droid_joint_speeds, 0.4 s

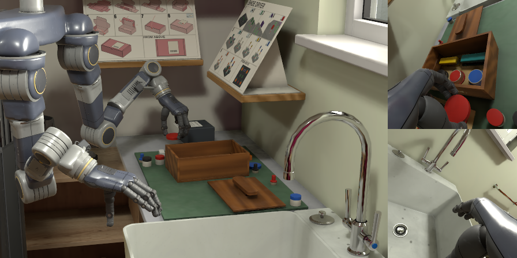R joints -87 12 138 130 36 -83 -47, 385 -327 991, 34 -1 -94, 94 1 34, 96, tips 15 -12 123, 21 106 124, 4 106 125, -13 107 122, -28 104 102. L joints 78 26 -16 96 48 -111 -66, 325 474 953, 1 -1 -100, -91 42 -1, 49, tips 15 -11 125, 24 -74 126, 6 -75 125, -10 -41 63, -21 -40 57. Torso joints 647. Base. Camera 721 -1601 1557, -15 95 -27, 99 16 1

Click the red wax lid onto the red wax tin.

[0.00, 0.00, 0.00, 0.00, 0.00, 0.00, 0.00, 0.00, 0.000, 0.000, 0.000, 0.000, 0.000, 0.000, 0.000, 0.000, 0.000, 0.000, 0.000, 0.000, 0.000, 0.000, 0.000, -0.40, 0.07, -0.21, 0.05, -0.16, 0.40, 0.68, 0.65, 0.000, 0.000, 0.000, 0.000, 0.000, 0.000, 0.000, 0.000, 0.000, 0.000, 0.000, 0.000, 0.000, 0.000, 0.000, 0.000, 0.000, 0.000, 0.000]
